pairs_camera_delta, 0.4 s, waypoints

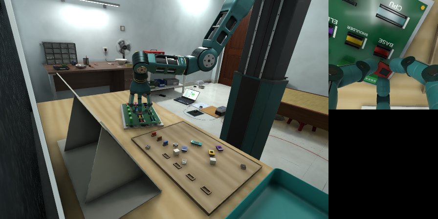R -114 6 794, -6 92 39, 17 40 -90, 20, tips 0 -18 152, 16 9 152, -16 9 153. Base. Camera 400, 7 -92 -39

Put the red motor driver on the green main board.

position x=+3 y=+17 z=+17 rotation rx=+0.4 ry=-6.0 rz=-2.6 grip=-15 thumb thumb_x=+0 thumb_y=+2 thumb_z=+0 index index_x=-7 index_y=-4 index_z=-3 middle middle_x=+8 middle_y=-5 middle_z=-4 | base forward=+0 left=+0 turn_left=+0.0
